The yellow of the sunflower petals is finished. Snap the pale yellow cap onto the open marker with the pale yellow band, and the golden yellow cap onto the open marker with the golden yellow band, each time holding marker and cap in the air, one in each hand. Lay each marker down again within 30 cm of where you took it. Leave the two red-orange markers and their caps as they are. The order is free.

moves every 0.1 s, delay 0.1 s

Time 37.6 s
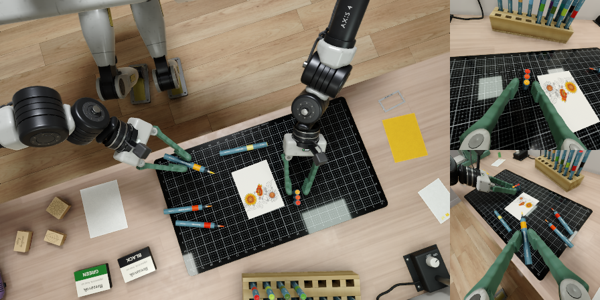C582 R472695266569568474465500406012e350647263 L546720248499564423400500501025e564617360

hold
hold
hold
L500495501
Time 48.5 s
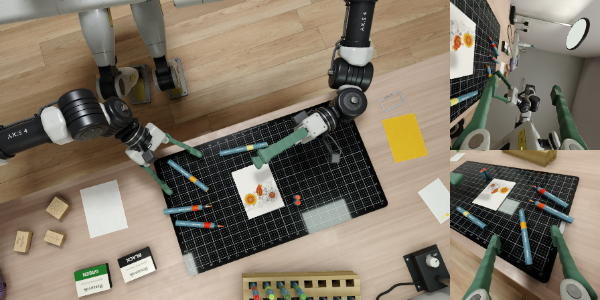C582 R468721261557568455438500422124e359657264 L516685265415499448501400500124e576651378

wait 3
R500499500
R500496500
R499492501
R498485501
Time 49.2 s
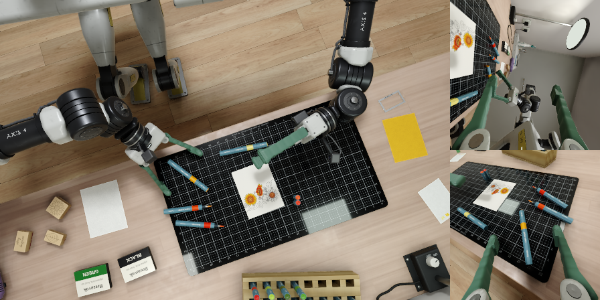C582 R468719261557568455438500422124e359657264 L516685265415499448501400500124e576651378

R498478502
R497471503e501471503
R495466504e498457505
R494463505e496458506
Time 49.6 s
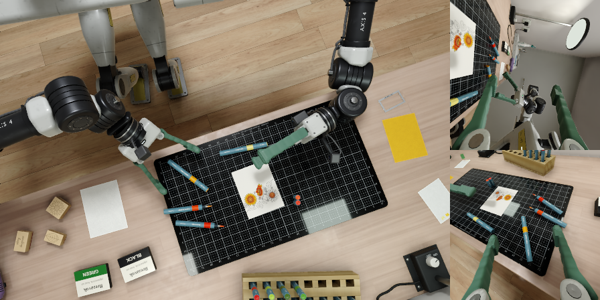C582 R467707262557568455438500422124e358644265 L516685265415499448501400500124e576651378

R494464505e496466507
R495469505e496468508 Le500497498
R496476503e496467509
R498486501
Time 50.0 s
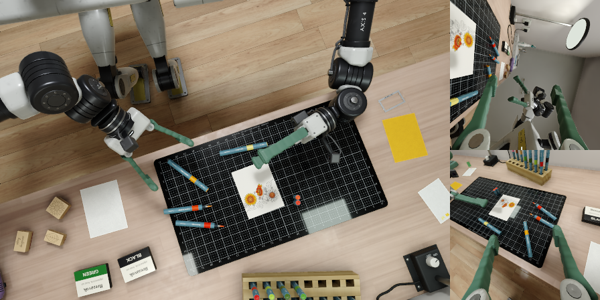C582 R464693265557568455438500422124e356628268 L516685265414499448501400500124e576650378

R499496500
hold
hold
hold
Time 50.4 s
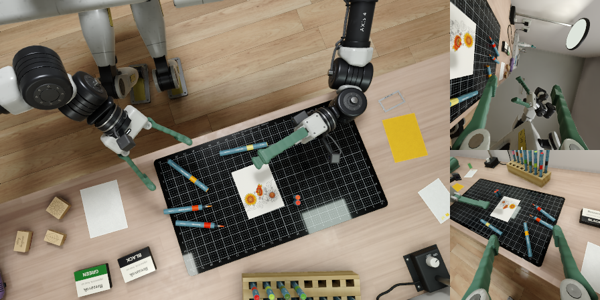C582 R464692264557568455438500422124e355627268 L516685265415499448501400500124e576650378

hold
hold
hold
hold
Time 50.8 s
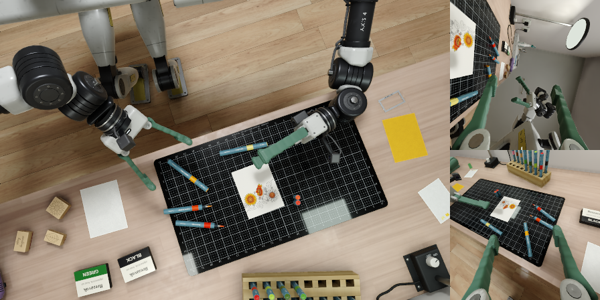C582 R464692264557568455438500422124e355627268 L516685265415499448501400500124e576650378

hold
hold
hold
hold
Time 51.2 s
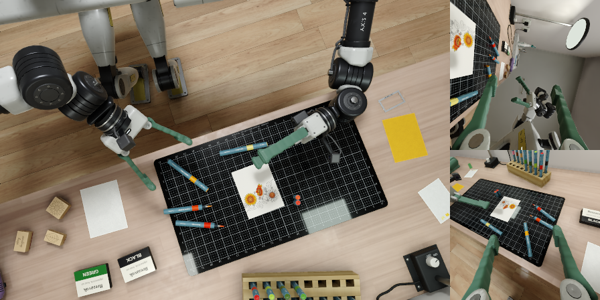C582 R464692264557568455438500422124e355627268 L516685265415499448501400500124e576650378

done
